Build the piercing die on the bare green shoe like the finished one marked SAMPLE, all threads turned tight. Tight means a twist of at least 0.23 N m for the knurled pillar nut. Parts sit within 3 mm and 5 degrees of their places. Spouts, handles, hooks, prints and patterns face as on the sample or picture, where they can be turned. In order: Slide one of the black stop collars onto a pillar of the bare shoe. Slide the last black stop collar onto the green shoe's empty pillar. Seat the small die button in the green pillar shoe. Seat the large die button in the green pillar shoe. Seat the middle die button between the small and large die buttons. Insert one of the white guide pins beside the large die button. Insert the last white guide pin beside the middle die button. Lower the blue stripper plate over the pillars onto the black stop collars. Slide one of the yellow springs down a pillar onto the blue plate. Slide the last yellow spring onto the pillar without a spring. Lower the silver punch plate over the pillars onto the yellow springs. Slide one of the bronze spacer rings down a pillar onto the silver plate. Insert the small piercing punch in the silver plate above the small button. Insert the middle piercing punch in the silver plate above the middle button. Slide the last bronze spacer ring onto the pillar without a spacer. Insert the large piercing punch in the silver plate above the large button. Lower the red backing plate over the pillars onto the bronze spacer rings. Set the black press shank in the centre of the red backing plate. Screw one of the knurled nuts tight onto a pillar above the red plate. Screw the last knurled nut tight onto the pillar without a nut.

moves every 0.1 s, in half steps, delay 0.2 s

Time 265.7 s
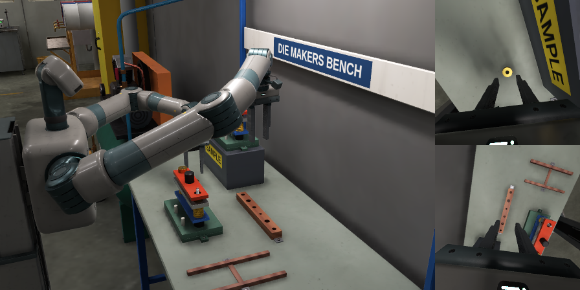C522 R535632593500600499411500455043e501585517 L474698667500600500598500519049e404628716

L500518500
L499508499500500500500
hold
hold
hold
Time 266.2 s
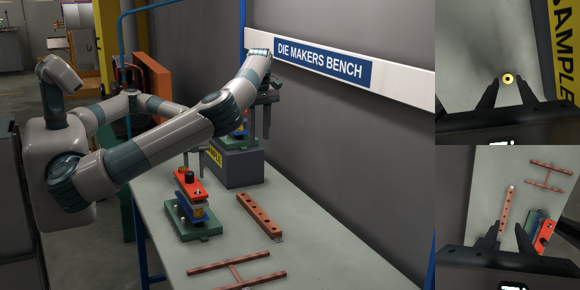C522 R535632592500600499411500455043e501585516 L474703669500600500597500523049e403629716

hold
hold
L499496496
R499498496 L500496494
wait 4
L499504499
L500510497
L500522497
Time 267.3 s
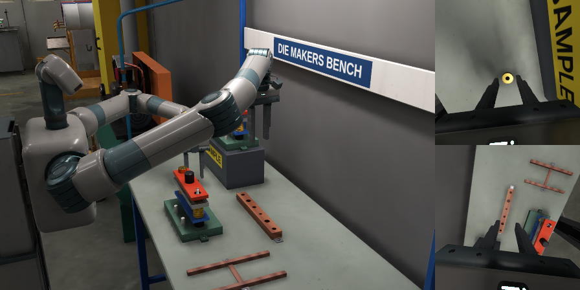C522 R535632592500600499411500455043e501585516 L474703668500600500597500523049e403629716

L500528497
L499528499
L499524499
hold
hold
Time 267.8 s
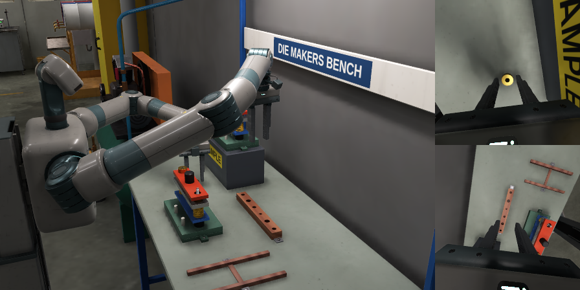C522 R535632592500600499411500455043e501585516 L474707668500600500597500523049e404631716

hold
L500498497500500500460
L500498497500500500460
L500498497500500500465
hold
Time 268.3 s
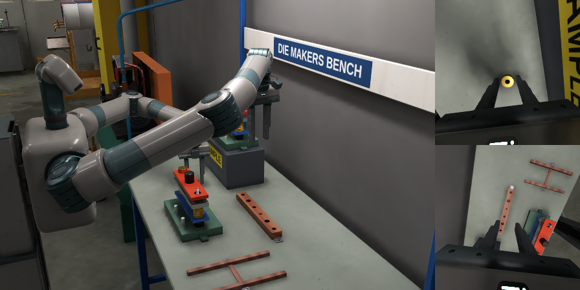C522 R535632592500600499411500455043e501585516 L474709668500600500597500523033e404633716

L499498499
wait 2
L499486496500498500500
L499472493500494500500
L506448479500482500500
L512428462500468500500
L519410440500448500500
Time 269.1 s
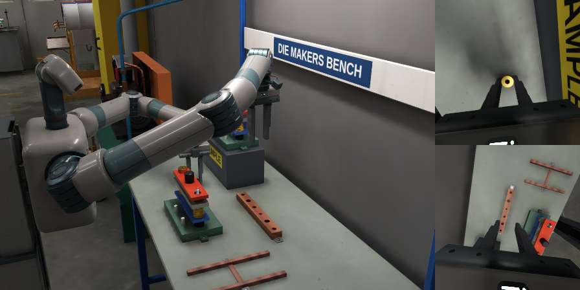C522 R535632592500600499411500455043e501585516 L475706668500600499596500526034e404631715

L526398424501432501500e563446468
Re498500507 L529394413501420501500
L533394407500414500500
L531392406500412500500
L530394404500410500500
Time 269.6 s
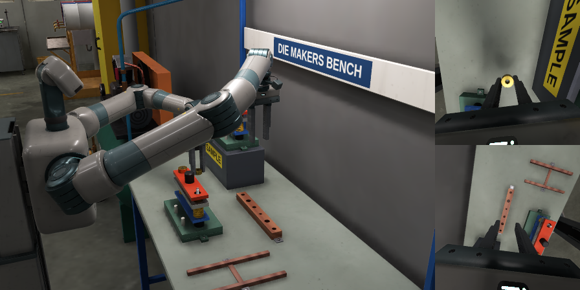C522 R535632592500600499411500455043e500584516 L480687654500600500575500566034e416620709

L530396401500410500500
L529400400500410500500
L525410395500410500500
L518422393500410500500
R497498497 L510436384500410500500
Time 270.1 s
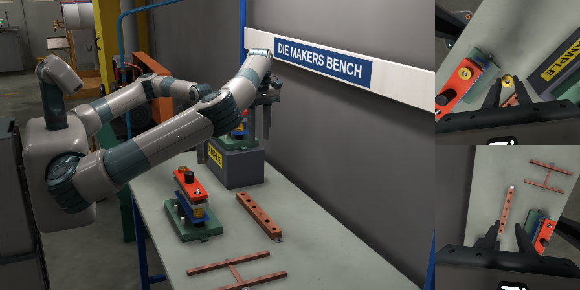C522 R535632592500600499411500455043e501584516 L486667634500600500522500598034e430607697

L503448380500410500500
L496462372501410499500
L491474366501410499500
L484486362499410499500
L482492359499410499500
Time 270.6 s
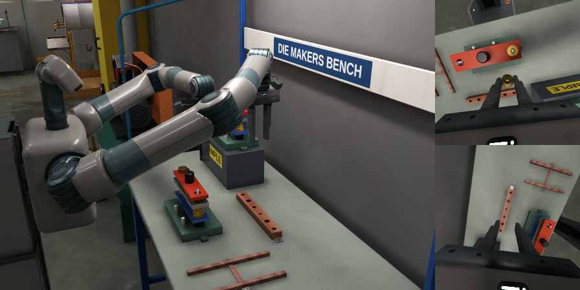C522 R535632592500600499411500455043e501584516 L487657610500600501460499592034e441595681

L477498360499410499500
L480502363500412500500e542456393
L480512378499422501500e536466402
L485520398497436500500
L488530433499458499500
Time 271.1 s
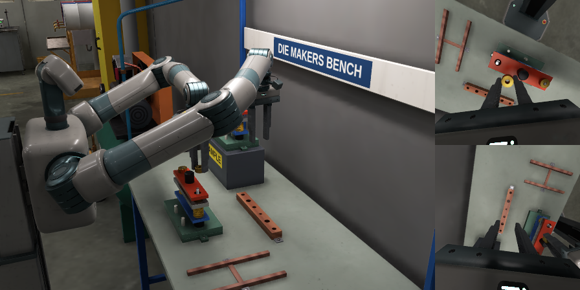C522 R535632592500600499411500455043e501584516 L484657584500600501418500557034e449587664

L492532464499476499500
L494526487
L495516497
hold
hold
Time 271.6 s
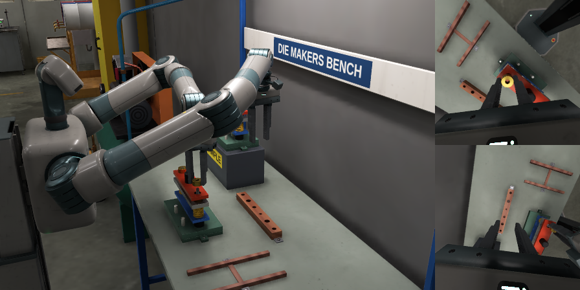C522 R535632592500600500411500455043e501584516 L482663573500600500406500535034e454585652

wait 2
L499498501
L498498504
L498500504
hold
L497498503
